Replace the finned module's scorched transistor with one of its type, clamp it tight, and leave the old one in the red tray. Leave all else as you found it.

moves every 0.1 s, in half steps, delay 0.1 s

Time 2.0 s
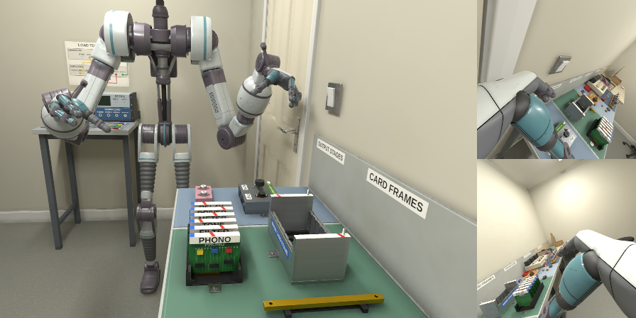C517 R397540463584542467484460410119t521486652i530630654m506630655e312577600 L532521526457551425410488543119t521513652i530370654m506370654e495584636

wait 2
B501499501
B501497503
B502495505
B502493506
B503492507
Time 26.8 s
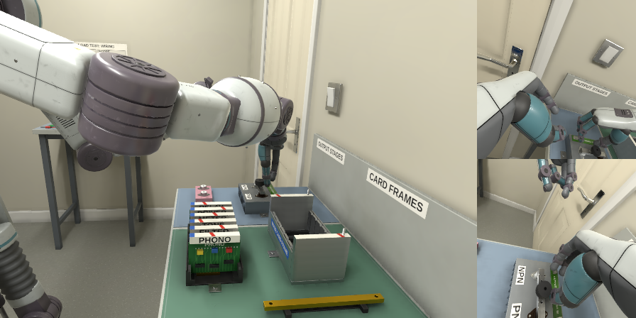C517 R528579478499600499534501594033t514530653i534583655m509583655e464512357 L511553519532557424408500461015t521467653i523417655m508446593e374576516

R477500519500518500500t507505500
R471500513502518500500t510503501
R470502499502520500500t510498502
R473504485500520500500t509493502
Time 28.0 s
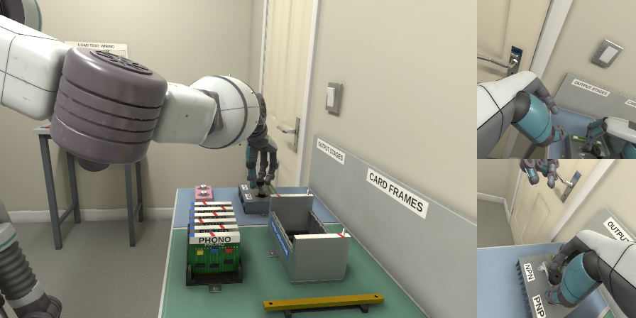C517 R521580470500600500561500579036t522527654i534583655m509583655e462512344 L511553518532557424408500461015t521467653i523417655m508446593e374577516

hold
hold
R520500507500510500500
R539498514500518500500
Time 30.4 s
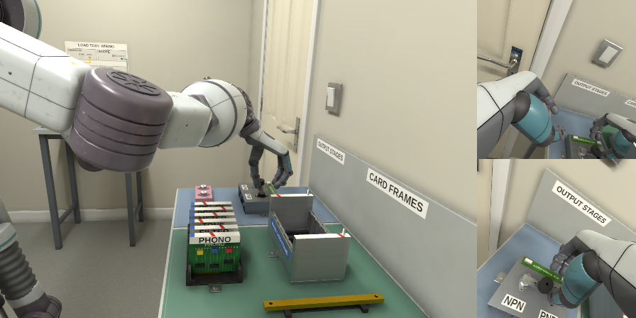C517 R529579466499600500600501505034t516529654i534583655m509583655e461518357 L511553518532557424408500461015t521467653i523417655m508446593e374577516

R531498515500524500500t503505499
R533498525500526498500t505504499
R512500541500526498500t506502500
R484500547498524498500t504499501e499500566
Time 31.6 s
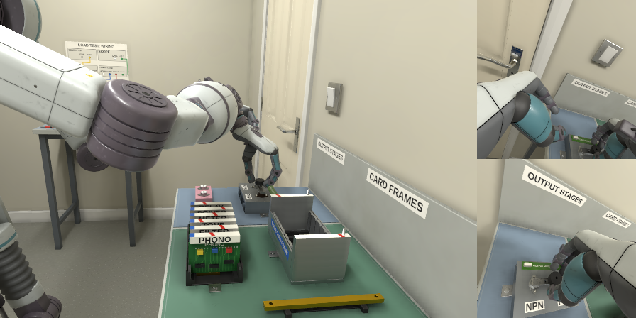C517 R521579470501600501592500461030t521533653i534583655m509583655e460523371 L511553518532557424408500461015t521467653i523417655m508446593e374577516

hold
hold
Rt500504500i500496500m501496500
R500500500500498500500t500505500i500495500m501495500
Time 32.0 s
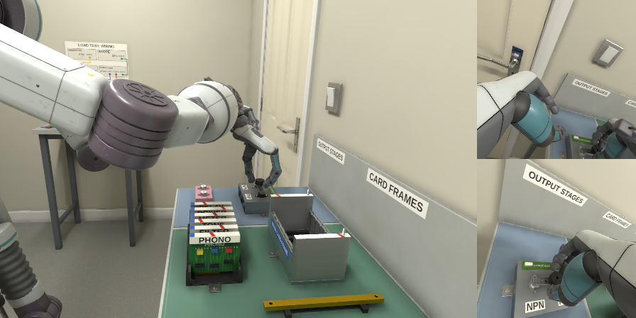C517 R521579471500600500592500462030t521533653i534583655m509583655e460523371 L511553519532557424408500461015t521467653i523417655m508446593e374577516

Rt500505500i500495500m500494500
R500500502500496500500t500500499i500494500m500494500
Rt500501499i499499499m500499499
R500502500500490500500t501507498i499498499m500497498
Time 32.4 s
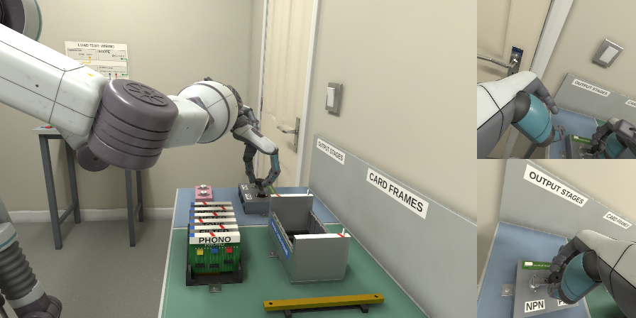C517 R521579471500600500593500463022t521535653i534577655m509578655e460523370 L511553519532557424408500461015t521467653i523417655m508446593e374577516

R498502500500454500500t501513497i499496498m499496497e506486450
R498500500502416500500i499494499m499495498
R500498498502392502500t501509498i499496499e509466394
R500498498504388502500t501510498i499495499
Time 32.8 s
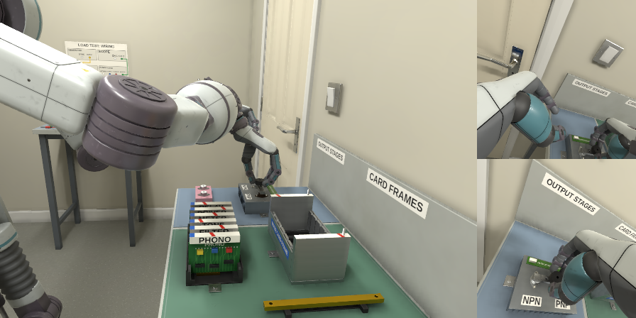C517 R521579471500600499600500501019t521538653i534577655m508578654e461519357 L511553519532557424408500461015t521467653i523417655m508446593e374576516

R500498498504398502500t501511497i499494498m500494498e506464420
R500500498504408502500t500513497m500493498e511450442
R500500500504416502500t500512497i499493498
R500498498504426502500
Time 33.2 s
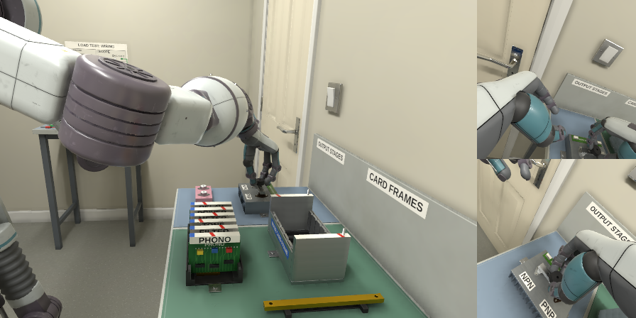C517 R521579470500600498571501570019t521538653i534577654m508578654e463510345 L511553519532557424408500461015t521467653i523417655m508446593e374577516

R500500498504432502500i499494498e506476494
R500500498502436502500
R502498500502436502500
R500500500502436502500
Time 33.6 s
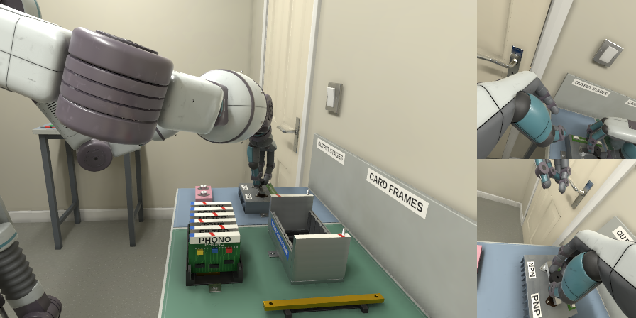C517 R521579470500600499538501593019t521539653i534577654m508578655e464506346 L511553519532557424408500461015t521467653i523417655m508446593e374576516

R500498500502436500500
R500498500500432500500
R500498500500426500500
R500498500500420500500e500524588
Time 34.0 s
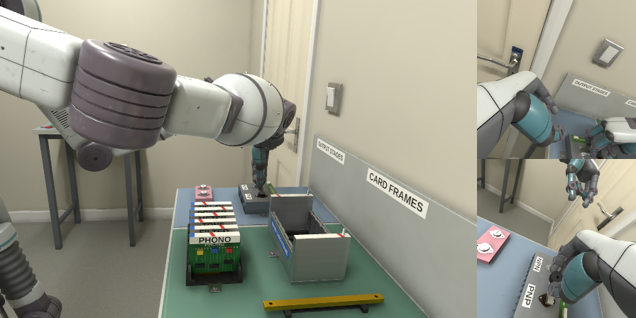C517 R521579470500600500485500599018t521538653i534577654m508578655e464511355 L511553519532557424408500461015t521467653i523417655m508446593e374576516

R500498500500412500500
R500500500498404500500
R500498500498416500500
R500498502496452500500
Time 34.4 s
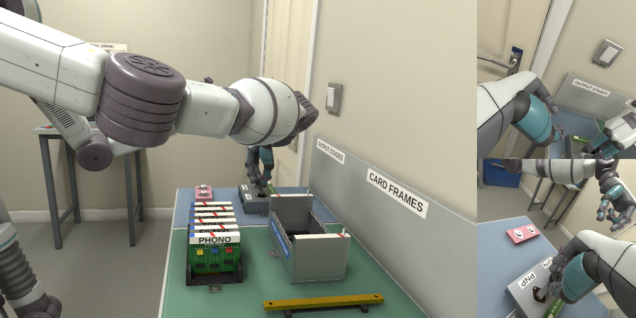C517 R521579470500600501436499576019t521538653i534577654m508578655e464511377 L511553519532557424408500461015t521467653i523417655m508446593e374576516

R500498500496484500500
hold
hold
R500498500498502500500t500510497i499496499m500495498
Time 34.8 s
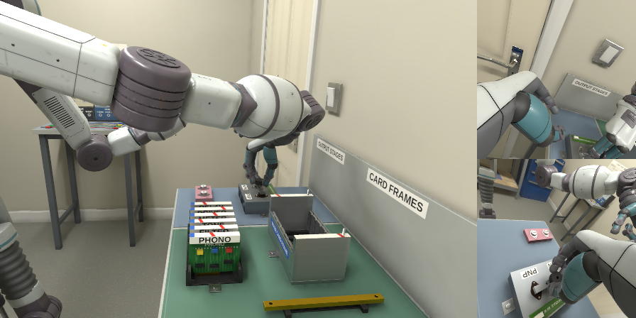C517 R521579470500600501426499567019t521538653i534576654m508577655e464509382 L511553518532557424408500461015t521467653i523417655m508446593e374576516

Rt500504499i500498500m500498499
R500498498498502500500t500499500i500501500m500501500
R500500498498510498500
R500500500498542498500i500501500m500501500e503512430
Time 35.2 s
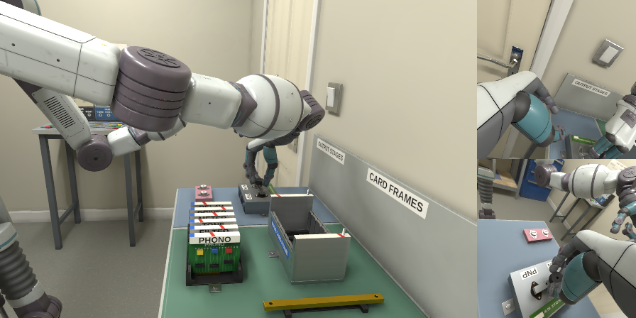C517 R521579470500600500427500568021t521536653i534577654m508578655e464509381 L511553519532557424408500461015t521467653i523417655m508446593e374576516

R498500498500578500500t500499500i500501500
R498500496502592500500t500498500i500503500m500503500e496522370
R498498496502590500500t500496500i500504500m500504500
R498498500502586500500t500498500i500503500
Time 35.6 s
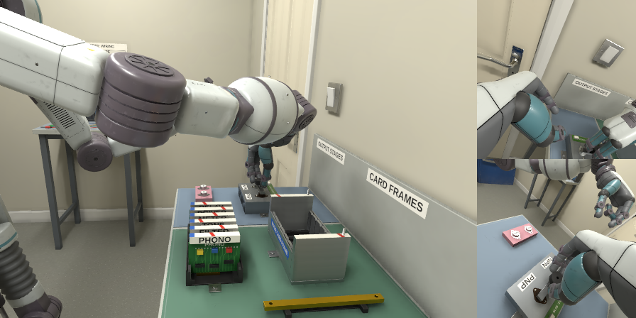C517 R521579470500600498476502597027t521534653i534581654m508582655e464512359 L511552518532557424408500461015t521467653i523417655m508446593e374576516

R498502504502580500500i500501500
R498502504502572498500m500501500
R500498502502568498500i500501500
R500500500502568498500e494502466
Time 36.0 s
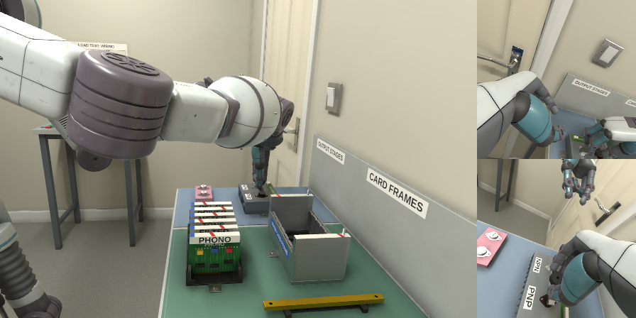C517 R521579470499600499522502598029t521533653i534582654m508583655e463511347 L511553519532557424408500461015t521467653i523417655m508446593e374576516

R498502500500570498500m501500500
R498502502500570498500
R500498504500572498500
R502500502500580498500
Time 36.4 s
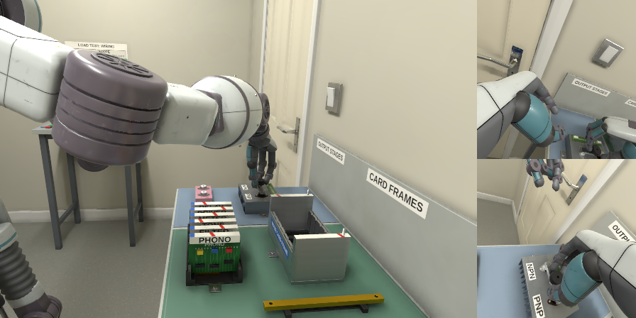C517 R521579470499600500565501576030t521533653i534583654m509583655e461514345 L511553519532557424408500461015t521467653i523417655m508446593e374577516

R500502502498586498500e494530538
R500502502498596498500
R502498504498606498500e496530584
R500500504496614498500
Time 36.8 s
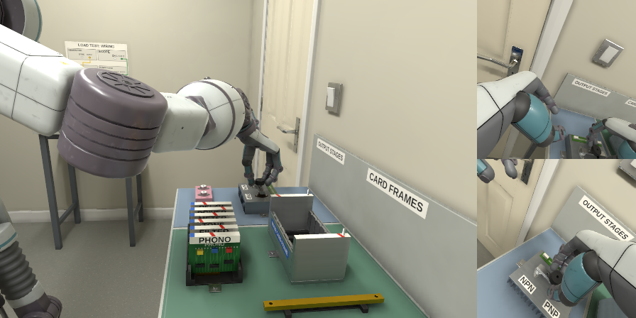C517 R521579470498600501597501524030t521533653i534583654m509583655e460521355 L511553519532557424408500461015t521467653i523417655m508446593e374577516

R502498504494610498500
R500500502494574498500e494516586
R500500502496534498500
hold
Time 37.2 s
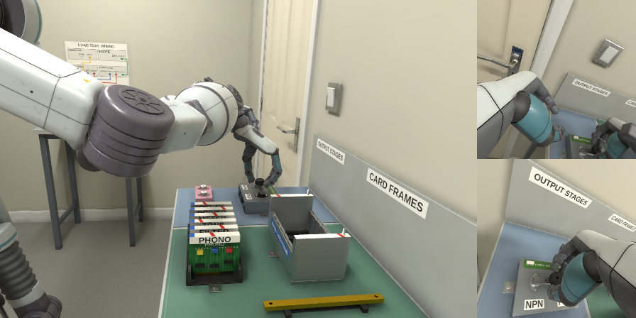C517 R521579471499600501593501463030t521533653i534583654m509583655e459525371 L511553519532557424408500461015t521467653i523417655m508446593e374577516

R500500498498500498500
hold
hold
hold
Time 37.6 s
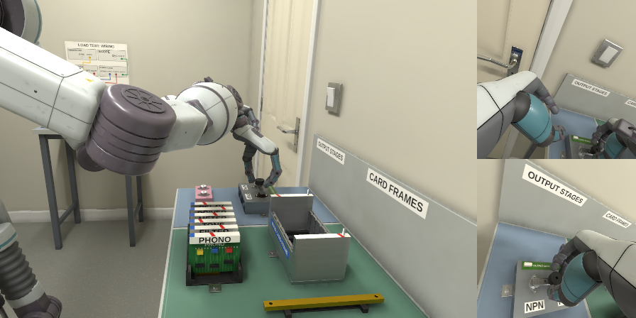C517 R521579471500600500592500462030t521533653i534583654m509583655e459525371 L511553519532557424408500461015t521467653i523417655m508446593e374577516

hold
R500498502
hold
hold
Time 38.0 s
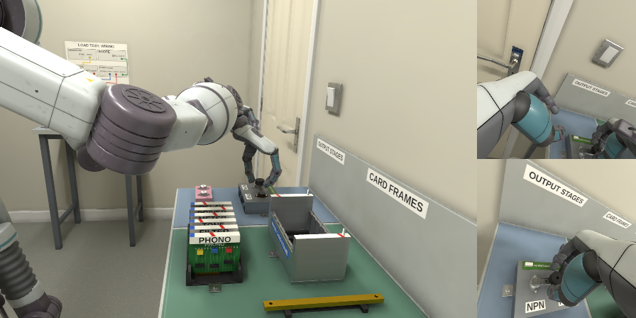C517 R521579471500600500592500462030t521533653i534583654m509583655e459525372 L511553519532557424408500461015t521467653i523417655m508446593e374577516

hold
Rt500501500i500499500m500498499
R502500498500498500500t500505500i500496500m500494499
Rm500495500
R500500498500498500500t500505500i500496500m500496500
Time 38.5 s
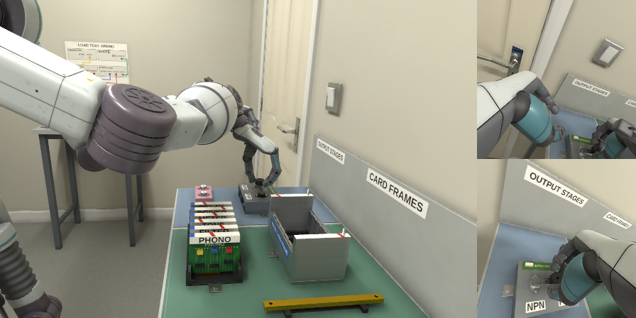C517 R521579471500600500593500463023t521536653i534580654m509579654e459525371 L511553519532557424408500461015t521467653i523417655m508446593e374577516

R500500500500498500500t500499500i500495500m499500500
R500500500500490500500
R500500500500454500500i500498500
R498500500502414502500t501507499i499499499m500497499e508476410
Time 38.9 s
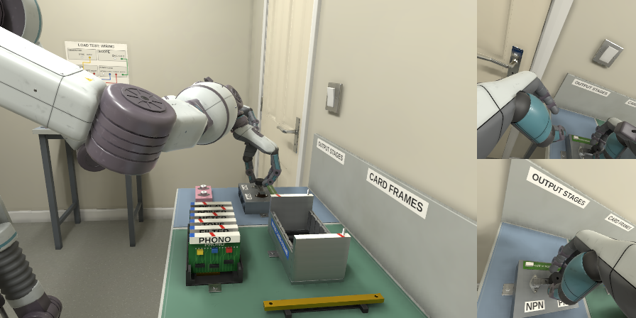C517 R521579471500600500597500475022t521535653i534576655m508580655e459524368 L511553519532557424408500461015t521467653i523417655m508446593e374577516

R498500496502392502500t501512497i499497498m501494498
R498498496502390500500t501516496i499495498m500492497e506464400
R500500496504398500500t500514496
R502498498504408502500i499494499e513450441
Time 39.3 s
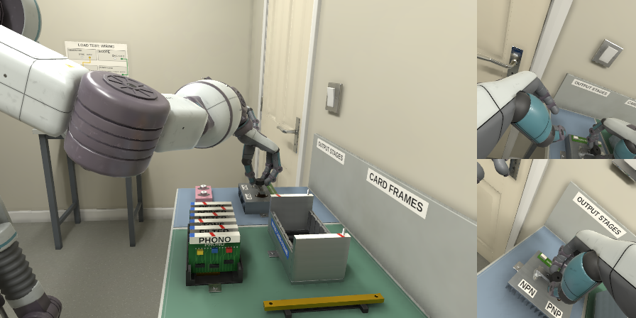C517 R521579471500600498589500546018t523538653i534576654m509578654e461517350 L511553518532557424408500461015t521467653i523417655m508446593e374577516

R502498498504416502500
R502498498504424502500t499513497
R502500498504430502500
R504498498502434502500
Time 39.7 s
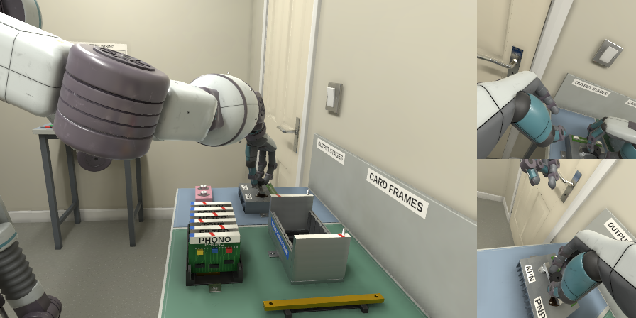C517 R521579471500600499547500588018t523538653i534575654m508578654e463510345 L511553519532557424408500461015t521467653i523417655m508446593e374577516

R504498498502434502500
R504498498502434502500
R502500500502434502500e502506538
R504500500500430500500t498513496m500494498
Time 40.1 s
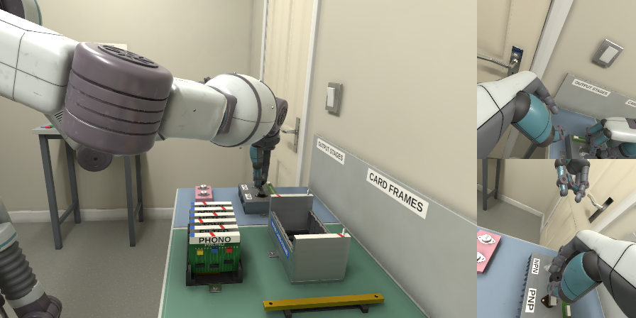C517 R521579470500600500509500600018t523538653i534575654m508578654e463511349 L511553519532557424408500461015t521467653i523417655m508446593e374577516

R504498500500422500500
R504500500500418502500
R504500500500410502500
R504500502500402502500
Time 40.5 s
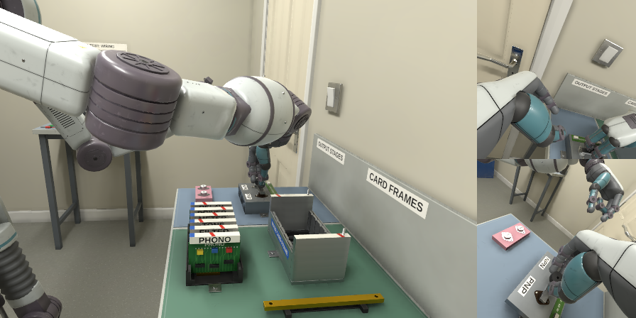C517 R521579470501600500454500589018t523539653i534576655m509578654e464512366 L511553519532557424408500461015t521467653i523417655m508446593e374576516

R502498502500422502500t497512497
R500498504498460500500
R500498502
hold
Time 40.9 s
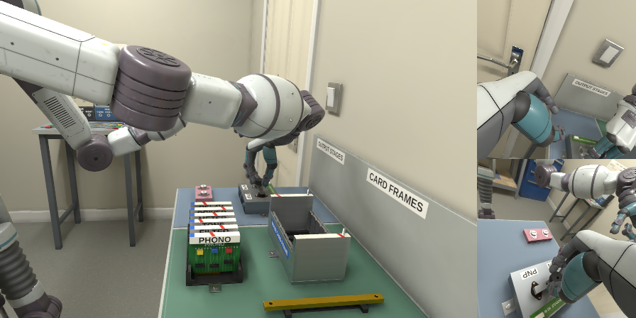C517 R521579470500600500426500568018t523538653i534576655m509578654e464509381 L511553519532557424408500461015t521467653i523417655m508446593e374576516

hold
Rt498509497i499496498m500495498
R502500502500502500500t500503499i500499499m500499499
Rt500499500i500501500m500501500
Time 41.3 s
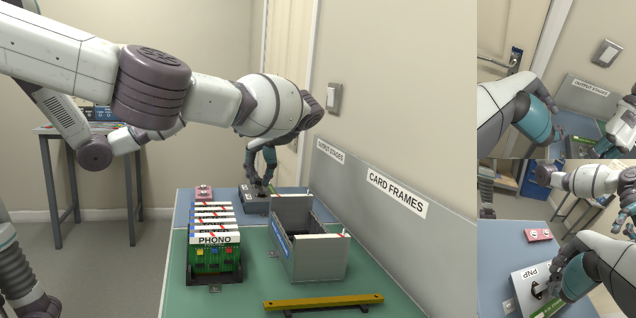C517 R521579470500600500426500568019t523538653i534576654m509578654e464509381 L511553519532557424408500461015t521467653i523417655m508446593e374576516

R502498502500510500500
R500500502498542500500t500499500i500501500m500501500
R498502500498578500500e499524386
R498502496500594500500t500497500i500503500m500503500
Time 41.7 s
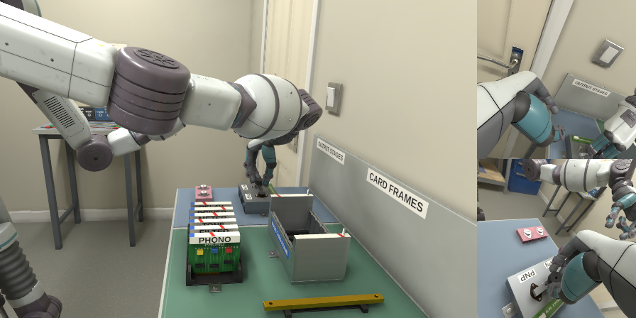C517 R521579471500600498455502589024t522535654i534578654m509580655e464511371 L511553519532557424408500461015t521467653i523417655m508446593e374576516

R498498498504592500500t500496500i499506500m500504500
R498498500504584500500t499497500i499506500m500503500e492500404
R496500502504578500500i500503500
R498500504502574500500t499500500e495492440
